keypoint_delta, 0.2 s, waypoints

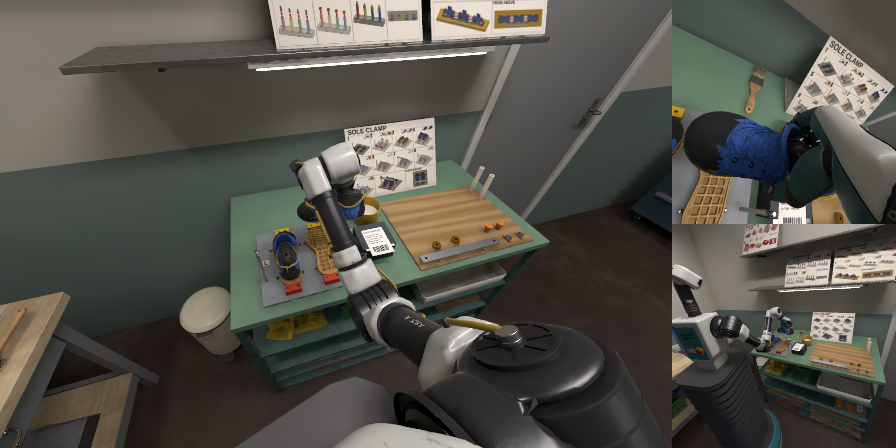R -1 475 568, -2 100 0, 6 0 100, 56, tips 16 12 124, 22 82 125, 4 83 125, -12 83 121, -28 89 109. Base. Head -30 45. Camera 710, 0 71 71, 100 0 0

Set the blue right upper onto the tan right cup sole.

R500499500501499515500499485t500531493i499484498m500490498r500496500l500501500 B513537484 E500500
